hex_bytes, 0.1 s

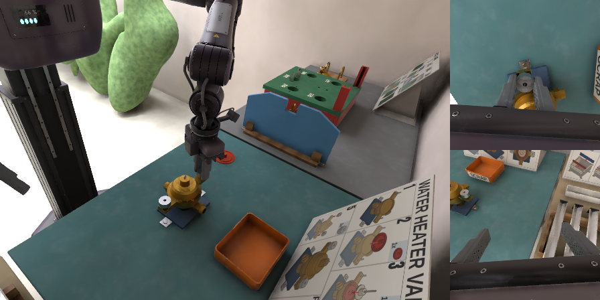R -328 355 253, 77 60 -20, -21 -5 -98, 110. L -11 462 502, 0 100 0, 57 0 -82, 25. Base. Camera 548, 7 61 79, 99 -11 0

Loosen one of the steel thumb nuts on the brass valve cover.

8008008008008008000008008008007FF7FF54DFFC800800800
